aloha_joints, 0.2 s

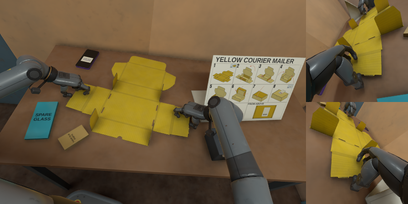R joints 19 59 -25 89 98 -58 -59, 559 -316 11, 5 10 -99, 44 89 11, 29, tips 16 15 108, 27 78 109, 6 44 75, -13 40 67. L joints 9 45 -23 109 64 -57 -30, 530 186 12, 7 -9 -99, -54 83 -11, 29, tips 16 -15 108, 27 -78 109, 6 -44 75, -13 -40 66. Torso joints 645. Base. Camera 128 -215 654, 60 8 -80, 27 -96 11
[0.157, 0.779, -0.404, 1.903, 1.119, -0.986, -0.517, 0.31, 0.016, -0.015, 0.108, 0.027, -0.078, 0.109, 0.006, -0.044, 0.075, -0.013, -0.040, 0.066, 0.328, 1.037, -0.438, 1.549, 1.706, -1.012, -1.025, 0.31, 0.016, 0.015, 0.108, 0.027, 0.078, 0.109, 0.006, 0.044, 0.075, -0.013, 0.040, 0.067, 0.645, 0.000, 0.000, 0.000]

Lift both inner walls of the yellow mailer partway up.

[0.171, 0.785, -0.399, 1.941, 1.108, -1.012, -0.469, 0.29, 0.017, -0.016, 0.108, 0.027, -0.078, 0.109, 0.006, -0.044, 0.074, -0.013, -0.040, 0.066, 0.326, 1.062, -0.426, 1.604, 1.703, -1.015, -0.975, 0.30, 0.017, 0.016, 0.108, 0.027, 0.078, 0.109, 0.006, 0.044, 0.074, -0.013, 0.040, 0.066, 0.645, 0.000, 0.000, 0.000]
